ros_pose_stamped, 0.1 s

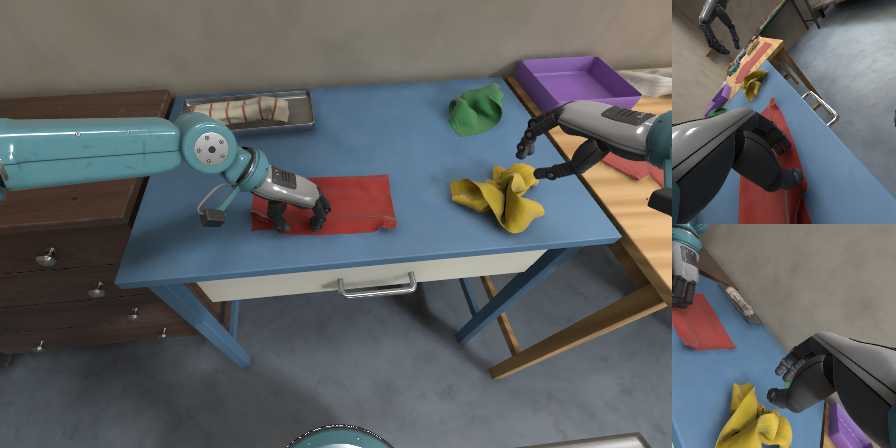R 497 -337 935, 31 15 -94, 86 39 34, 22, tips 15 28 124, 21 65 125, 4 65 125. L 512 24 800, 4 0 -100, -6 100 0, 34, tips 15 -22 124, 21 -71 126, 4 -71 125. Base. Head -6 54. Camera 179 -7 1262, 58 -6 -81, -10 -99 0
right_pose: {position: {x: 0.4965, y: -0.3369, z: 0.9353}, orientation: {x: 0.533, y: 0.828, z: 0.147, w: 0.091}}
right_gripper: {position: 0.0218}
right_thumb: {thumb_x: 0.0154, thumb_y: 0.0284, thumb_z: 0.1241}
right_index: {index_x: 0.0213, index_y: 0.0649, index_z: 0.1253}
right_middle: {middle_x: 0.0042, middle_y: 0.0655, middle_z: 0.1250}
left_pose: {position: {x: 0.5119, y: 0.0238, z: 0.7999}, orientation: {x: -0.030, y: 0.999, z: -0.001, w: 0.018}}
left_gripper: {position: 0.0345}
left_thumb: {thumb_x: 0.0149, thumb_y: -0.0219, thumb_z: 0.1244}
left_index: {index_x: 0.0210, index_y: -0.0715, index_z: 0.1256}
left_middle: {middle_x: 0.0042, middle_y: -0.0713, middle_z: 0.1251}
base: {forward: 0.0000, left: 0.0000, turn_left: 0.000}
head: {pan: -0.100, tilt: 0.948}

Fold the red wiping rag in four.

right_pose: {position: {x: 0.4963, y: -0.3366, z: 0.9356}, orientation: {x: 0.533, y: 0.828, z: 0.147, w: 0.091}}
right_gripper: {position: 0.0219}
right_index: {index_x: 0.0213, index_y: 0.0649, index_z: 0.1254}
right_middle: {middle_x: 0.0041, middle_y: 0.0659, middle_z: 0.1249}
left_pose: {position: {x: 0.5119, y: 0.0239, z: 0.7957}, orientation: {x: -0.030, y: 0.999, z: 0.000, w: 0.019}}
left_thumb: {thumb_x: 0.0149, thumb_y: -0.0213, thumb_z: 0.1242}
left_index: {index_x: 0.0209, index_y: -0.0714, index_z: 0.1257}
left_middle: {middle_x: 0.0043, middle_y: -0.0709, middle_z: 0.1254}
base: {forward: 0.0001, left: -0.0001, turn_left: 0.000}
